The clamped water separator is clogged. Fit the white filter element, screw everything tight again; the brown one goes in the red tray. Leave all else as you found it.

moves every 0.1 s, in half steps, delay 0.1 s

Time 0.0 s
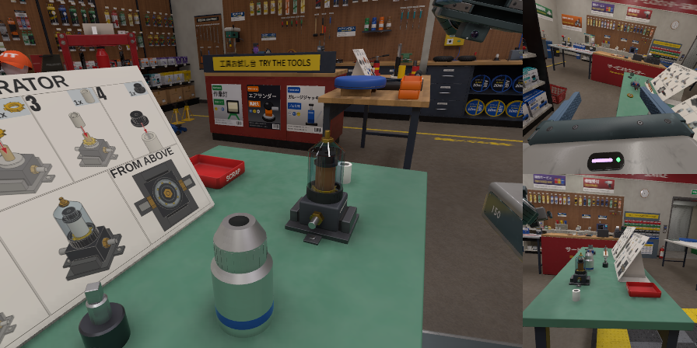C522 R571488346472508404407475525110e657435379

hold
R494502501504502497500
R486508504511504490500
R473516508520508483500
R461522512529512476500
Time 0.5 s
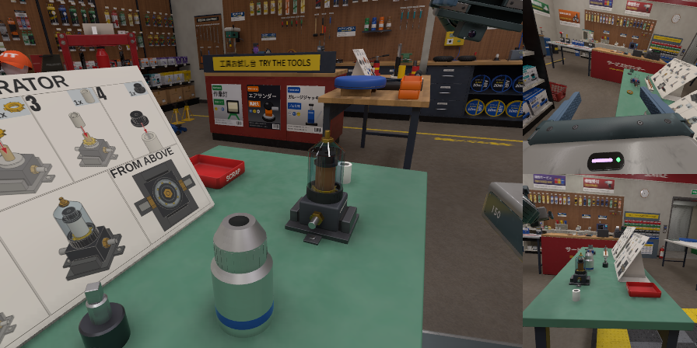C522 R569489346471514405406477525110e658436379

R452526515536518471500
R450528517538522470500
R448528520538524472500
R448528520536526473500
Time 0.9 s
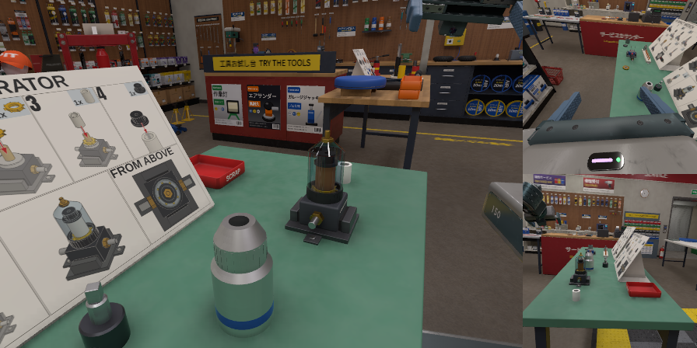C522 R560495349465542416406488533110e658435377

R449528522537530474500
R451526521537532476500
R451524523537534478500
R449524524536536481500
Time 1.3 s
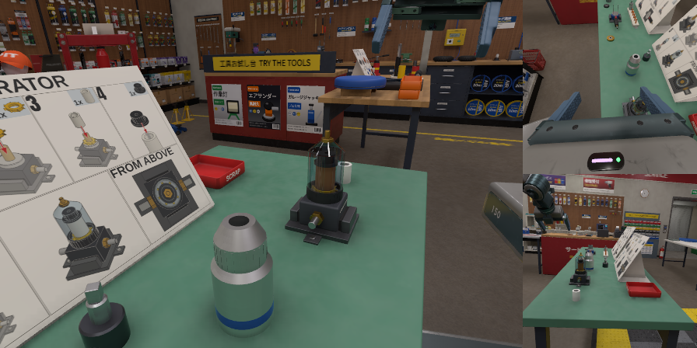C522 R549500353460567438413493549110e656435374

R449526524534538481500
R449530524533540479500
R449534522531542473500
R449538522528544472500
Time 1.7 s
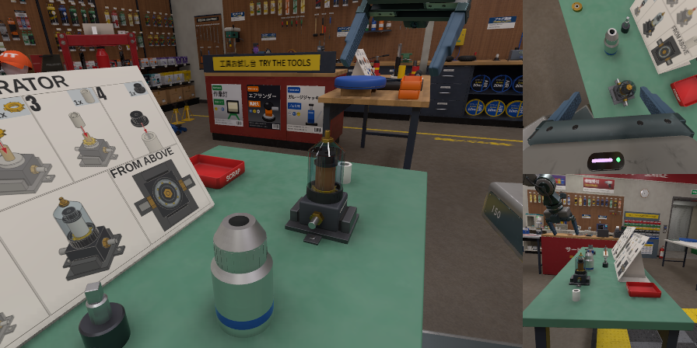C522 R539505357458585467428491569110e650434370

R450544519523546466500
R454550519521546463500
R460554514516544457500
R469552509512542456500
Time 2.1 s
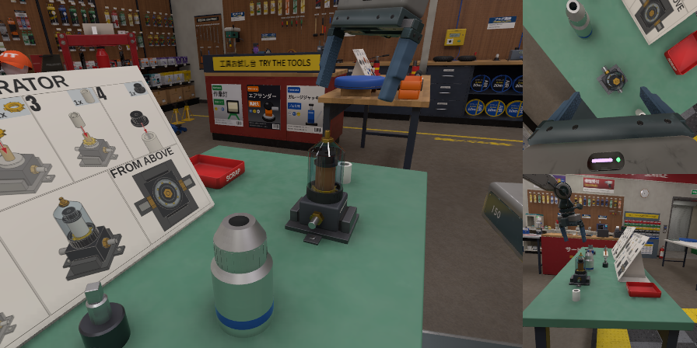C522 R529515361474596493450493586110e632434366

R479544505506536461500
R486534502504526471500
R494520501501516482500
hold
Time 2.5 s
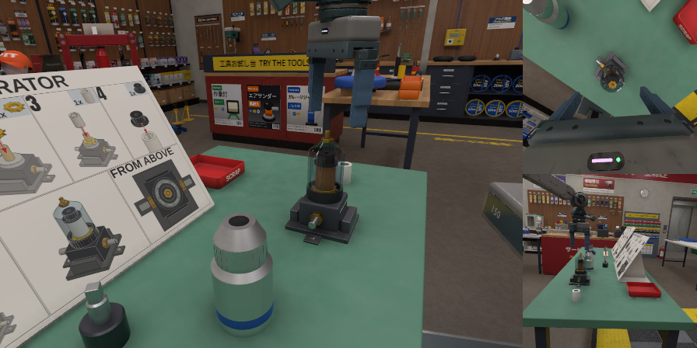C522 R524523361498600500470499595110e611439364

R500500500
hold
hold
R496522503500506500500
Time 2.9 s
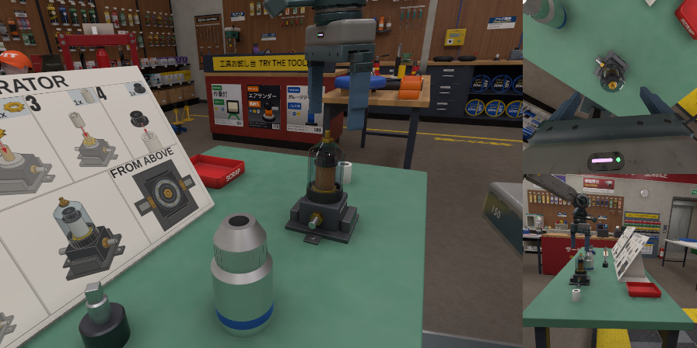C522 R524524361500600500471500596110e609439363

R493548507500514500466
R493574507498514500500
R495580505498510500500
R498570502
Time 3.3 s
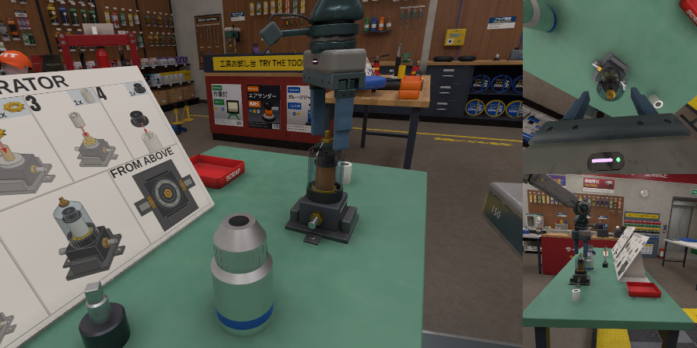C522 R523534362500600499478501598076e605441363

R498550500
R502526500
hold
R500500500
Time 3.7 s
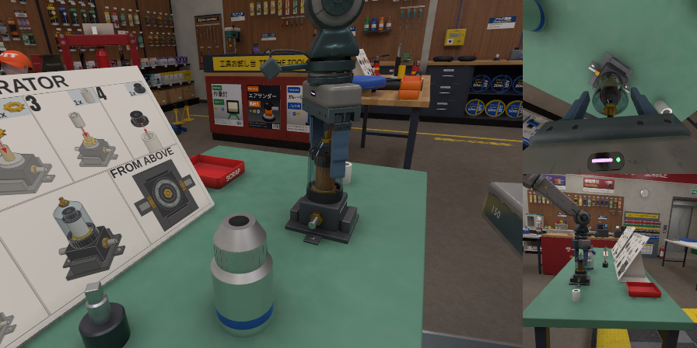C522 R523543363500600499480501598076e601443363

R498500500500500500470
hold
hold
hold
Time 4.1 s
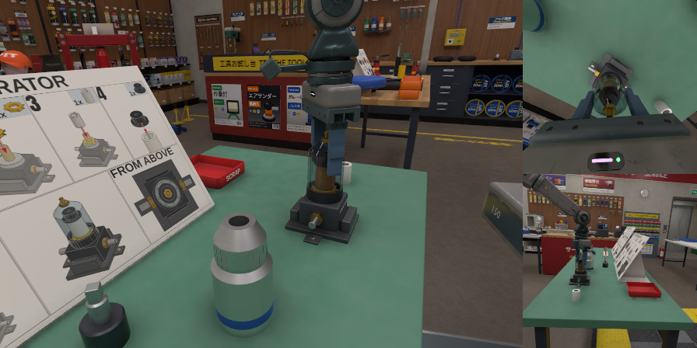C522 R523543363500600499480501598057e600443363

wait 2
R502500500500456500500
R502500500500410500500
R500500500500384500500
R500500500498386500500
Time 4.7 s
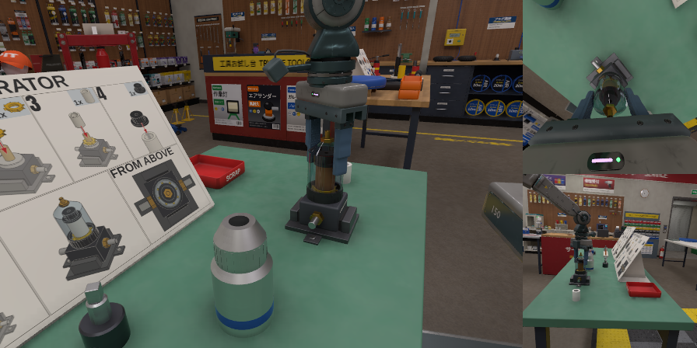C522 R523543363500600500445500583057e601443364

R500500500498412500500
R500500500498440500500
R500500500498458500500
R500500500498462500500
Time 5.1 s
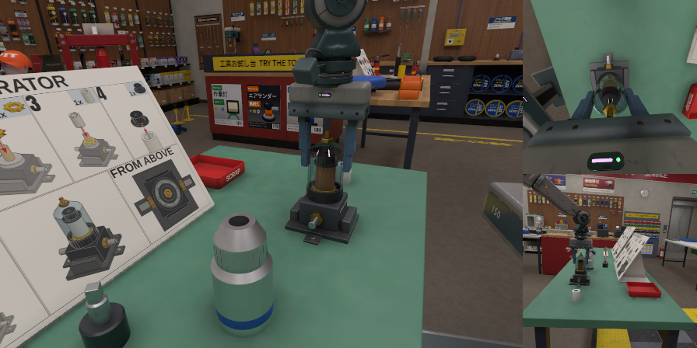C522 R523543363500600500409500540057e601443366

R500500500498462500500
R500500500498456498500
R500500500498432498500
R500500500498404498500
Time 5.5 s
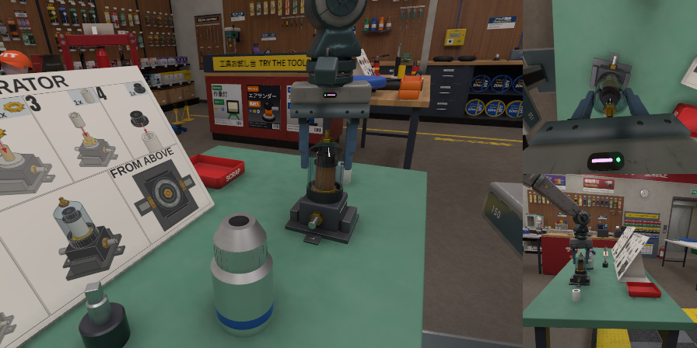C522 R523543363499600500401499512057e601443367

R500500500498388498500
R500500500498384498500
R500500500497384496500
R500500500499384496500
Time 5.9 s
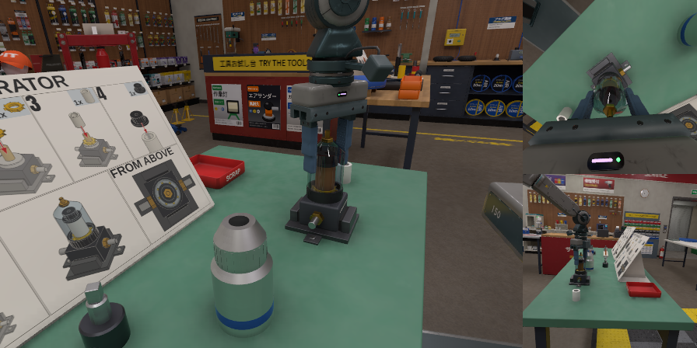C522 R523543363499600500421499439057e601443370

R500500500500382498500
R500502500500382498500
R500502500500384498500
R500502500500384498500
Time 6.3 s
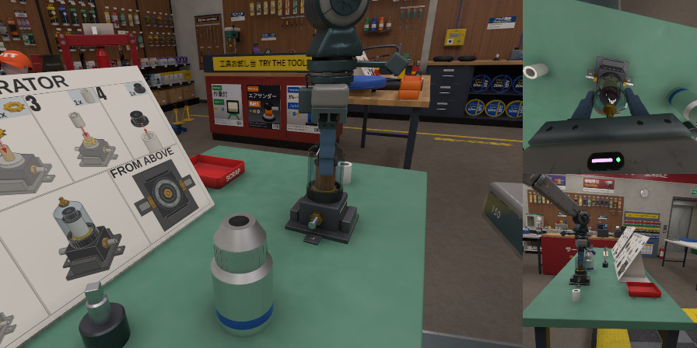C522 R523543363499600499490499400057e601443374

R500502500500384498500
R500502500500382498500
R500502500500384498500
R500502500502384498500
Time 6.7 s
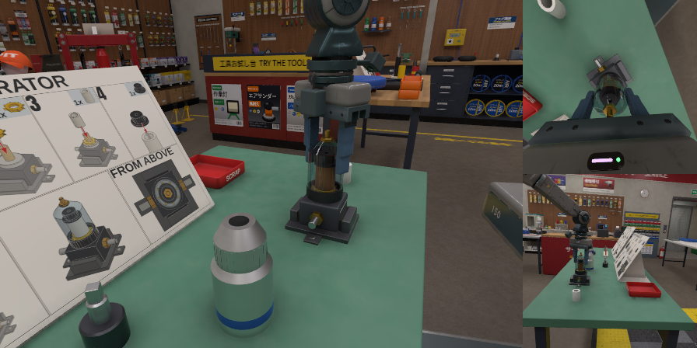C522 R523542363499600499566500425057e601444378

R500502500502384498500e492510531
R500502500502382498500
R500502500500382498500
R500502500500384498500
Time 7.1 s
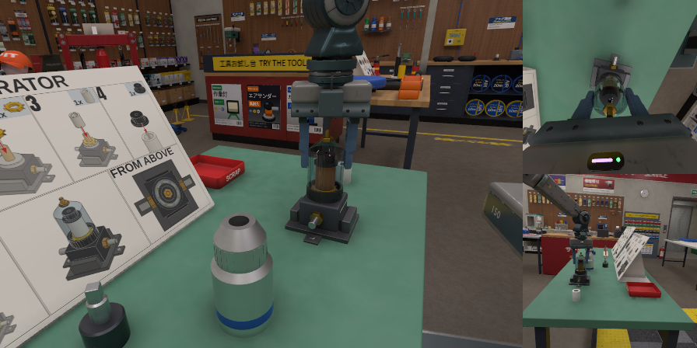C522 R523542363499600499600501496057e600445384

R500504500500384498500
R500504500500384498500
R500504500502384498500
R500504500502382498500
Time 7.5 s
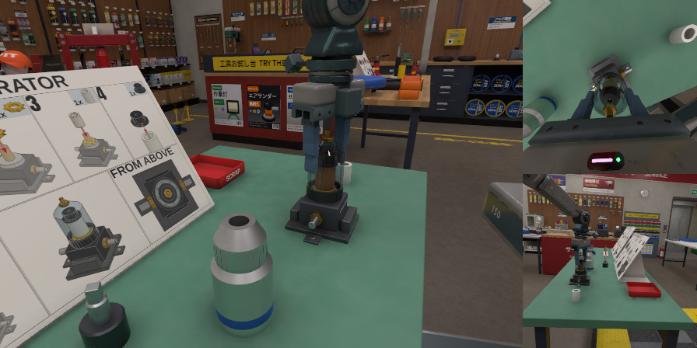C522 R523542363499600499572502570057e599447390

R500504500502382498500e486524546
R500504500502384498500
R500504500502384498500
R500506500502390498500e478540558
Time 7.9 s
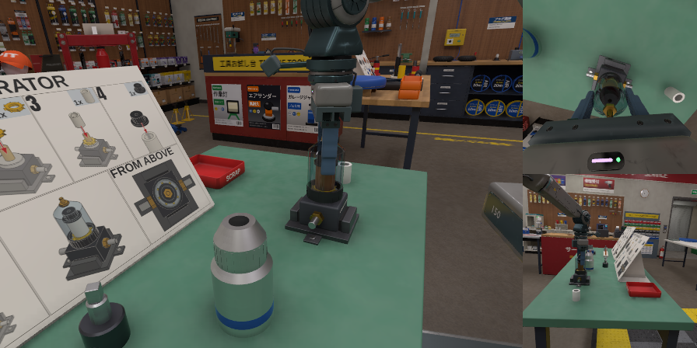C522 R523542363499600499499501600057e598451399

R500506500502428498500
R500506500502470498500e487522524
hold
hold
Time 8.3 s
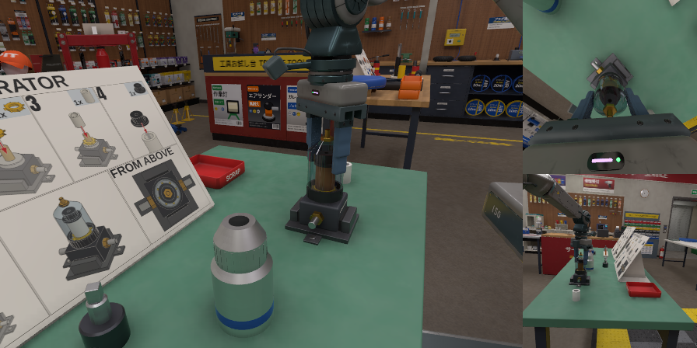C522 R523542363499600499457501590057e595456407

hold
R500500500500500500500
hold
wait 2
R500500500500500500513
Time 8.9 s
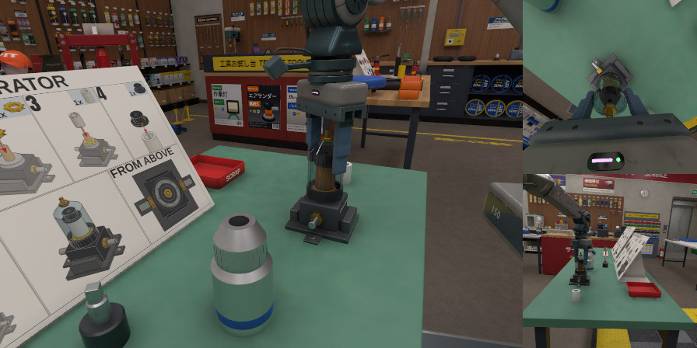C522 R523542363499600499457501590057e595457407

hold
hold
hold
R500502500502520500500
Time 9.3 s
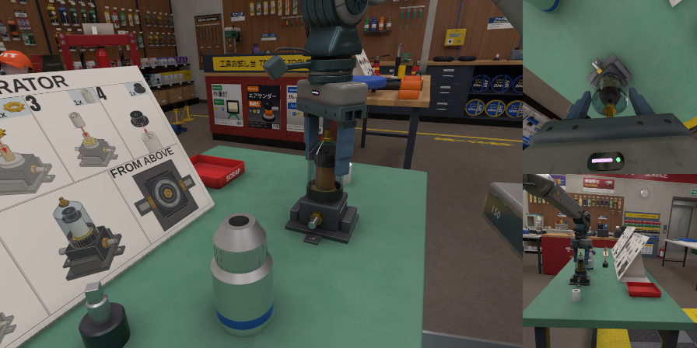C522 R523542363499600499457501590070e595457408

R500504500502562498500
R500504500502598500500
R500500500502614500500
R502498500500616502500
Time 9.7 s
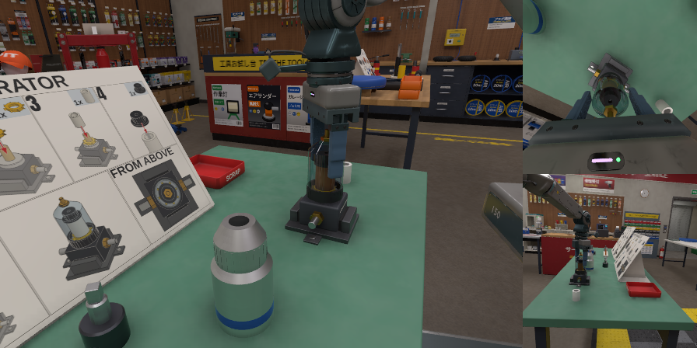C522 R523543363500600500492500600070e596454403

R500498500500618502500
R500500502500618502500
R500500500502616500500
R500500500502616500500
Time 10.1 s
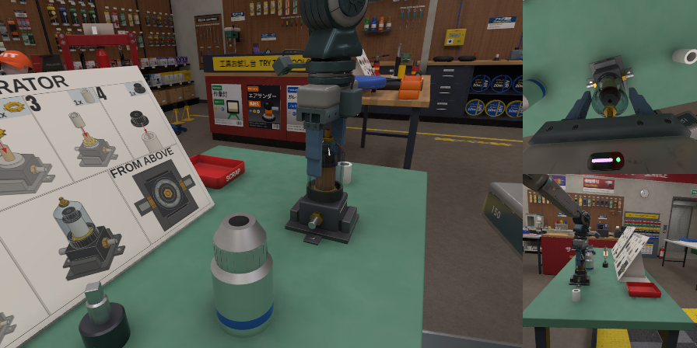C522 R523543363500600499568501574070e598449394

R500498500500616500500
R500498500500618502500
R500498500502618500500
R500500500502616500500
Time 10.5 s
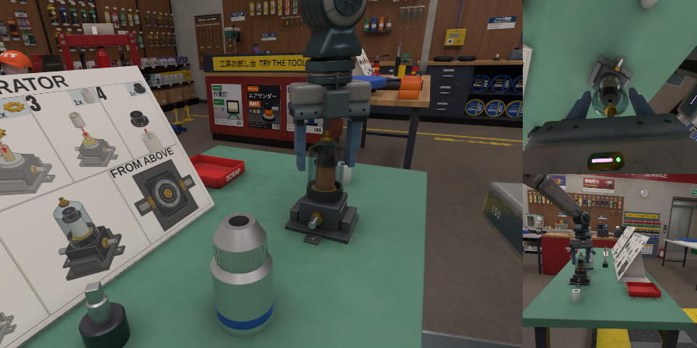C522 R523543363500600499600500501070e599446386

R500500500500616500500
R502500500500616502500
R500498500502616500500
R500500500502616500500
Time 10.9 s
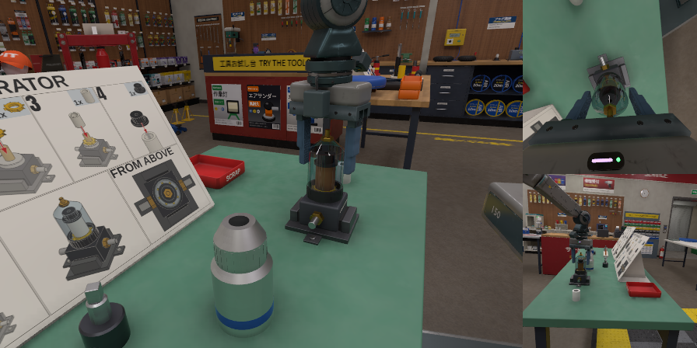C522 R523543363500600499569500428070e600444380

R500500500500618500500
R502500500500618502500
R500498500500618500500e502498486
R500500500502616500500
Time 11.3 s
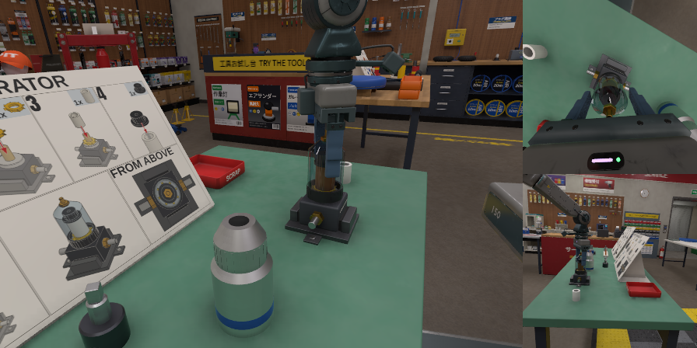C522 R523543362500600499495499400070e600443375

R500500500502616500500
R500500500502616502500
R500500500500618502500
R500500500500618500500
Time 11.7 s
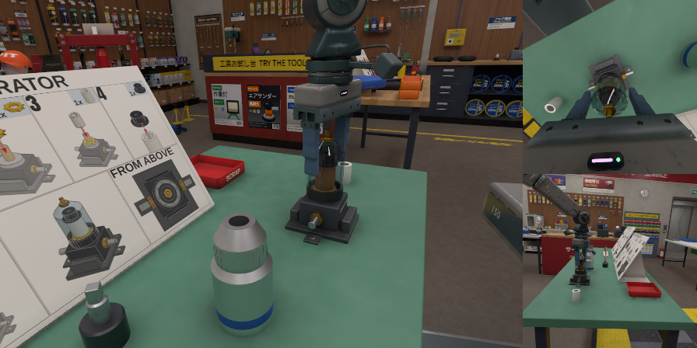C522 R523543362500600500424500435070e601443372

R500498500500618500500
R500498500500616500500
R500500500500616502500
R500500500502616502500
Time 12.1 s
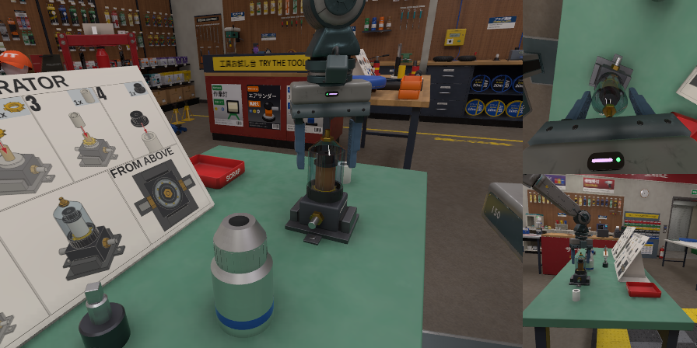C522 R523543363500600499401500512070e601443368

R500500500502618500500
R500498500500618500500
R500500500500616500500
R500500500502600500500
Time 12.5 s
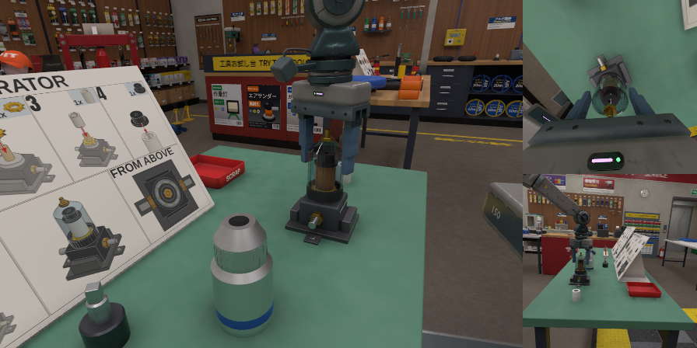C522 R523543363500600499441501581070e601443364

R500500500502558500500
hold
hold
R500500500500500500476
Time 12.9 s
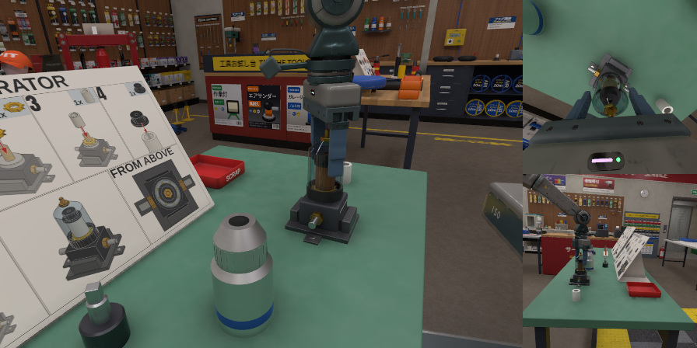C522 R523543363500600500483500599070e601443362

hold
hold
hold
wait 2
R502500500500454500500e502498516
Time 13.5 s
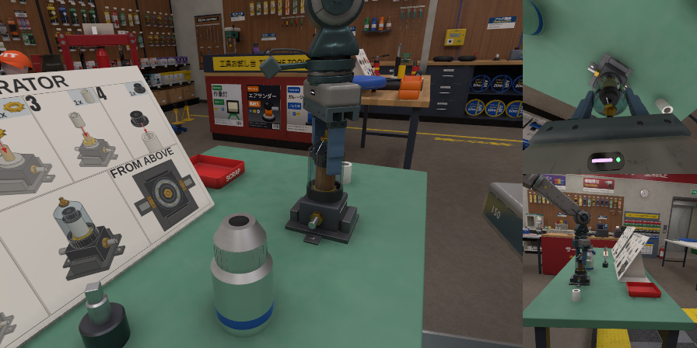C522 R523543363500600500483500599057e601443362

R502500500498408500500
R502500500498384500500
R502500500498382500500
R502500500498382498500
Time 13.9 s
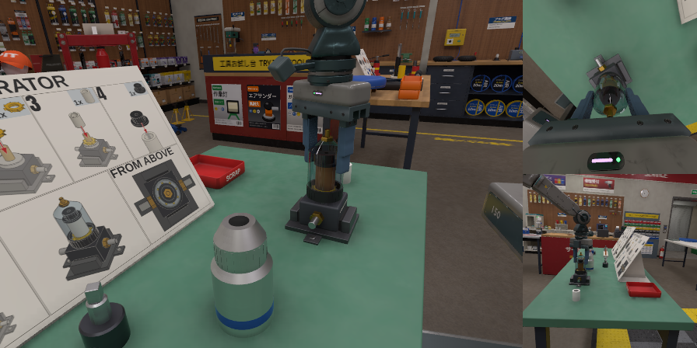C522 R523542363500600500431500572057e601443365

R502500500498382498500
R502500500498384498500
R502500500498384498500
R502500500497384496500
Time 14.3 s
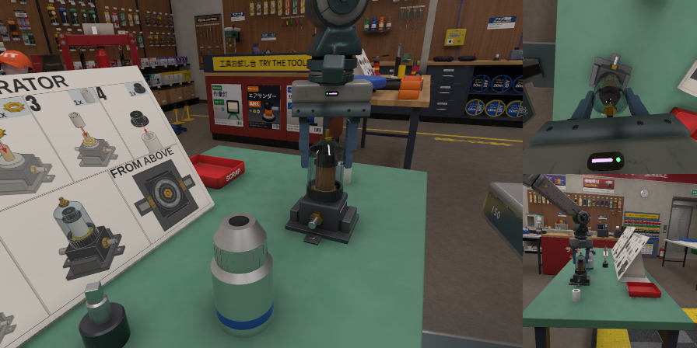C522 R523542363499600500400499499057e601443368

R502502500497384496500
R500502500499384496500
R500502500499382496500
R500502500499382496500
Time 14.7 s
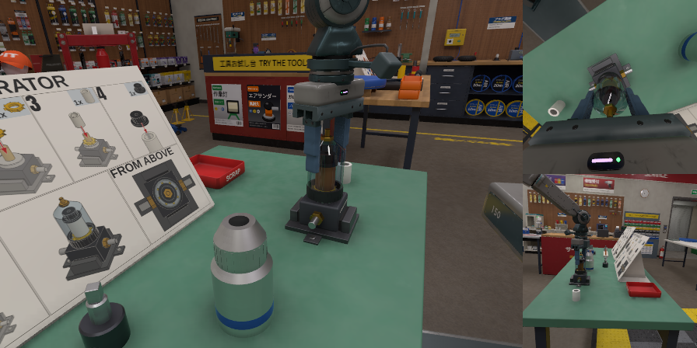C522 R523542363499600499432499427057e601443372

R500502500500384498500
R500502500500384498500e494506527
R500502500502384498500
R500502500502382498500
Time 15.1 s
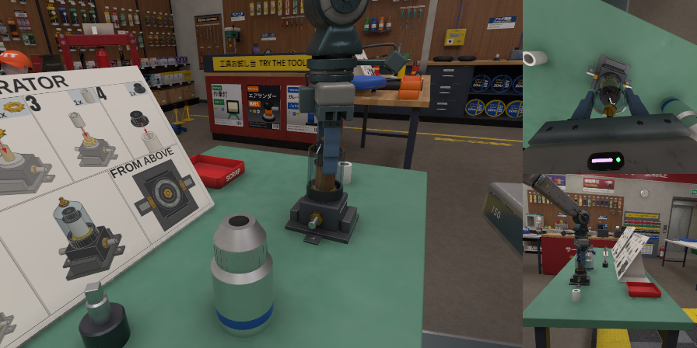C522 R523542363499600499497499400057e601443376

R500502500502382498500
R500502500500384498500
R500502500500384498500
R500502500500384498500
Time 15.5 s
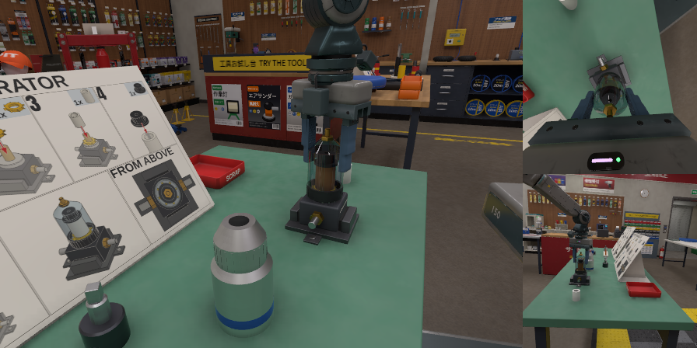C522 R523542363499600499577500437057e601444381

R500502500500382498500
R500502498500382498500e493512535
R502502498500384498500
R502502498500384498500
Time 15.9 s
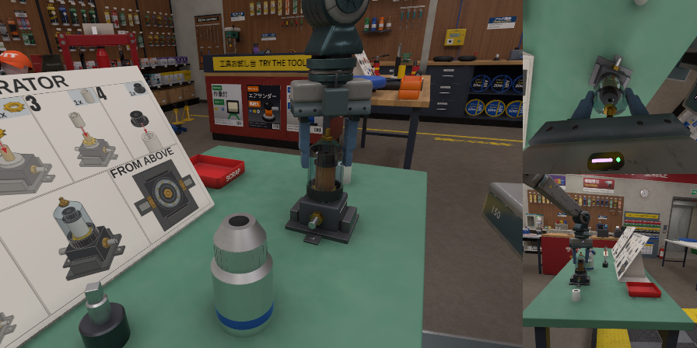C522 R523542363499600499599501513057e600446386

R502502500500384498500
R502500500500382498500
R502500500500382498500
R502500500500384498500e487524546
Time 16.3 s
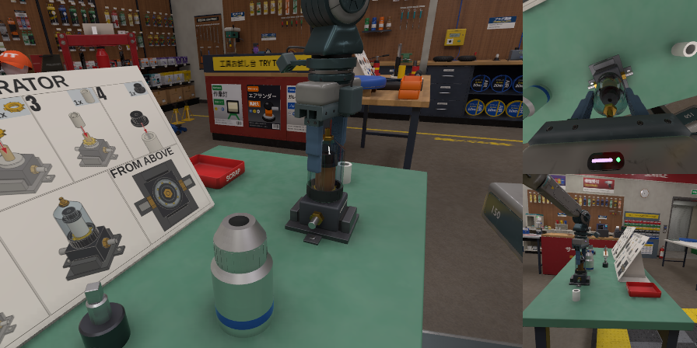C522 R523542363499600499558501581057e599448393

R502500500500384498500
R502500500502384498500
R502500498502390498500e481536551
R502500500500428498500
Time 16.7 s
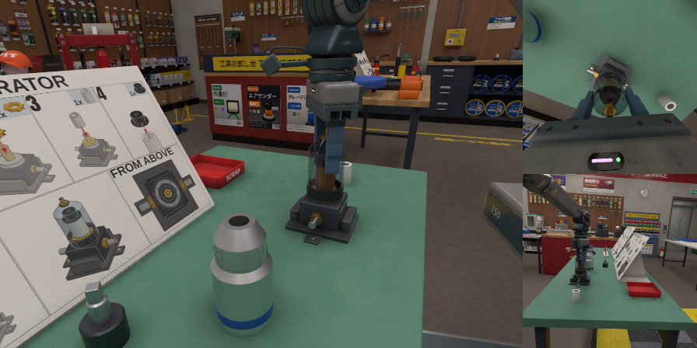C522 R523541362499600500481500598057e597453402

hold
R502500500500496498500
hold
hold
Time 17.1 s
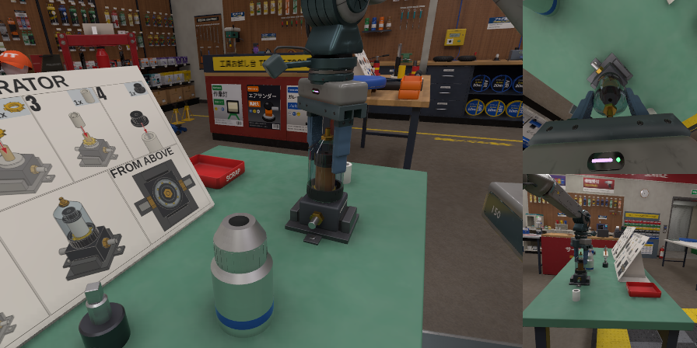C522 R523541362499600500460500592057e595456407

R502484500500502498500e499508510
R502462500500506498500e502508516
R500430500500512498500e513494504
R498406498500520500500e522476485
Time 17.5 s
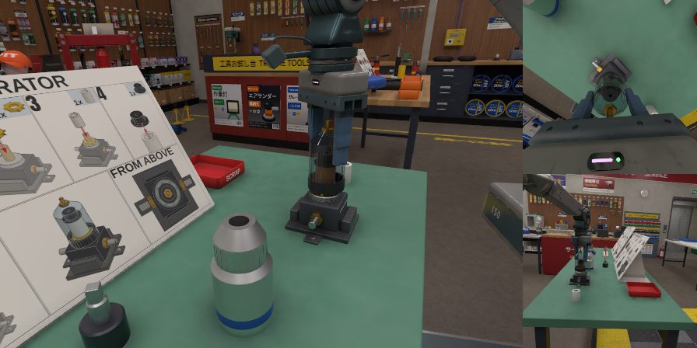C522 R523537363500600499462501593057e596457409

R498400486500528500500
R500414472500540500500
R499450437502560500500
R498482403502582500500
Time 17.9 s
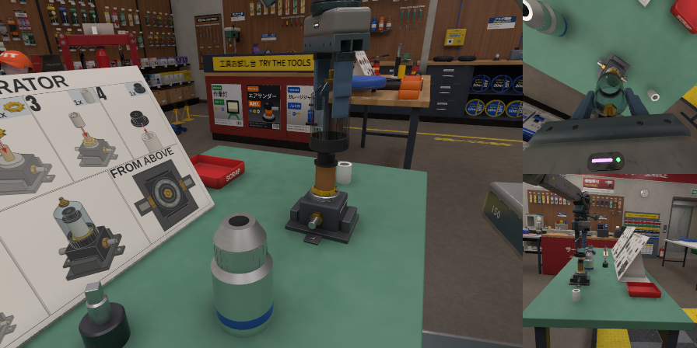C522 R523518359500600499484501599057e600452404

R497502379502596502500e481478408
R498512377502602502500
R500530389501608504500
R499554407500614502500
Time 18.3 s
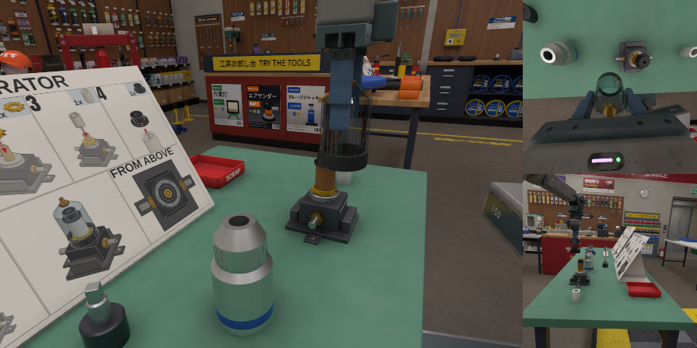C522 R524519335501600500549500587057e596448387

R499582437500616502500
R501604462500614502500
R502616484500608502500
R501612496500596502500
